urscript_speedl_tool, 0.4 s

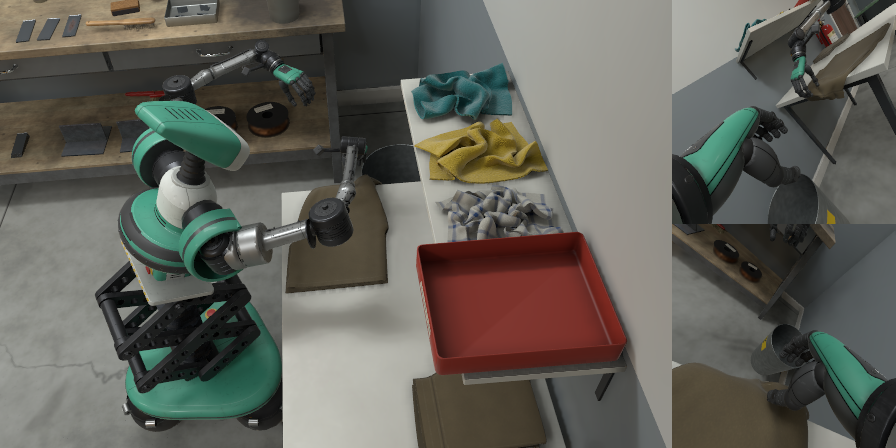R -36 1434 1515, 1 100 -1, -1 1 100, 56, tips 15 11 125, 22 82 126, 4 82 126, -14 83 123, -30 84 111. L -203 1387 1819, 36 87 -34, -63 50 59, 57, tips 15 -11 124, 21 -83 125, 4 -83 125, -13 -84 122, -27 -85 109. Base. Camera 2241, -4 74 67, 100 6 0

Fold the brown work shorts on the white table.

speedl(in_tool([-0.001, 0.000, -0.004, 0.06, -0.01, 0.00]), a=5) # right
rq_move(72) # right
set_thumb([0.001, 0.010, 0.001]) # right
set_index([-0.001, 0.006, 0.000]) # right
set_middle([0.001, 0.004, 0.001]) # right
set_ring([0.002, 0.008, -0.002]) # right
set_little([0.003, 0.010, -0.002]) # right
speedl(in_tool([0.000, 0.000, 0.000, 0.00, 0.00, 0.00]), a=5) # left
rq_move(102) # left
set_thumb([0.000, 0.000, 0.000]) # left
set_index([0.000, 0.000, 0.000]) # left
set_middle([0.000, 0.000, 0.000]) # left
set_ring([0.000, 0.000, 0.000]) # left
set_little([0.000, 0.000, 0.000]) # left
set_base([0.000, 0.000, 0.000])
